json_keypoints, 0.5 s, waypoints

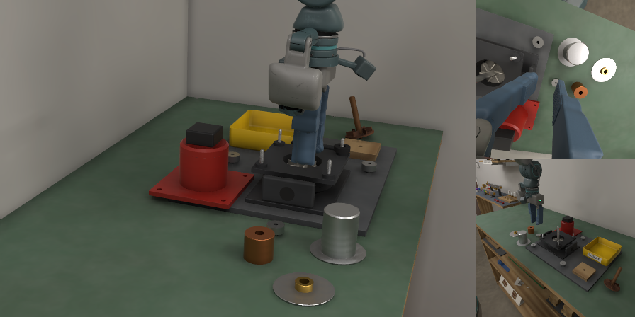R 507 235 126, -1 5 -100, -29 96 5, 33. Camera 40 1086 488, 53 -77 -36, -82 -58 4
{"arm": {"points": [509.0, 229.2, 245.9, 514.9, 209.7, 124.7, 499.8, 260.0, 127.3]}}

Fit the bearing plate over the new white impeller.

{"arm": {"points": [423.0, 367.3, 181.0, 426.2, 355.4, 58.8, 411.3, 405.4, 64.9]}}
